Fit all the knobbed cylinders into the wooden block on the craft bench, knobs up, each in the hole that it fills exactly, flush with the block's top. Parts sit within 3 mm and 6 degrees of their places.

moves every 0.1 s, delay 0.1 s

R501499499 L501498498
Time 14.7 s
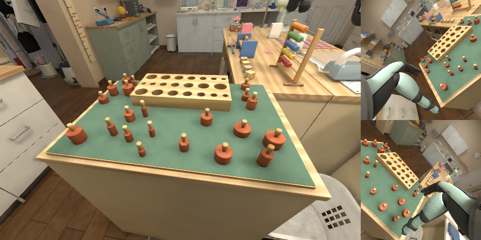C541 R532503296500600500512500599081t513490603i518589604m503590605e593488246 L420502303500600500488500401081t513510603i518411604m503410605e377511249 E507520

E491504
E469513
E438526
E405540
R501498498 L501498499 E378552
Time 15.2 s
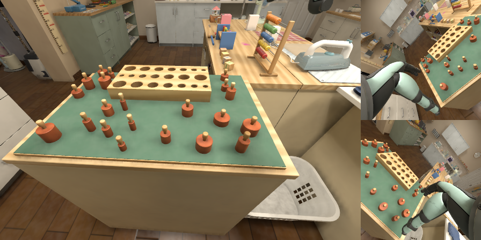C546 R517501303500600500491500600081t513490603i518589604m503590605e587487266 L406500286500600500509500400081t513510603i518411604m503410605e376509224 E495526

E361559
E357561
E364557
E384549
E413537
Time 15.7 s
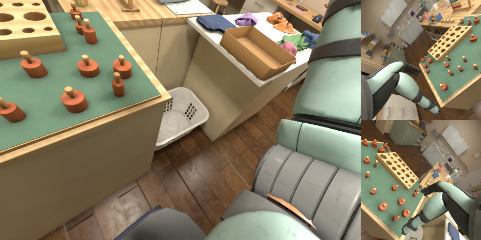C555 R460499299500600500425500566081t513490603i518589604m503590605e536484320 L391497210500600500575500434081t513510603i518411604m503410605e412507144 E449545

E448522
hold
hold
hold
hold
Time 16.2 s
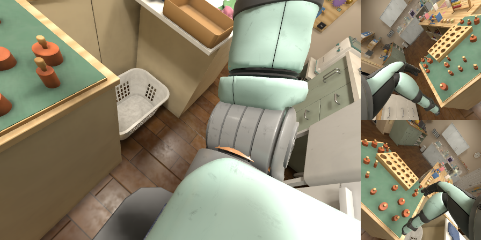C555 R451499294500600500417500555081t513490603i518589604m503590605e524484325 L394497197500600500583500444081t513510603i518411604m503410605e424507135 E442548

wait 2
E502499
E516493
E542482
E576468
E607455
E630445
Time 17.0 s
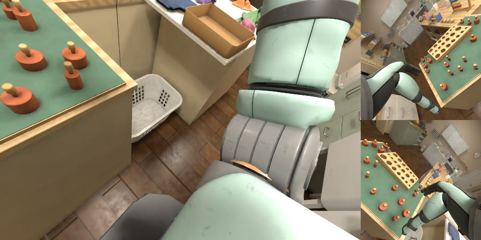C554 R470499303500600500435500576081t513490603i518589604m503590605e548484313 L389498226500600500565500424081t513510603i518411604m503410605e400507157 E458541

E642440
E642440
E630445
E606455
E573469
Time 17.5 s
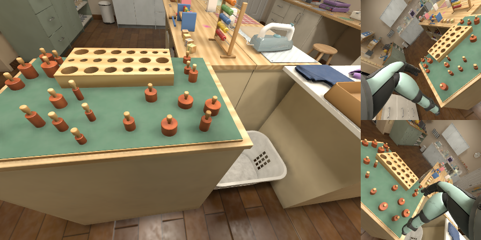C544 R523502300500600500499500600081t513490603i518589604m503590605e590487258 L411500293500600500501500400081t513510603i518411604m503410605e376510233 E499524

hold
hold
hold
hold
hold
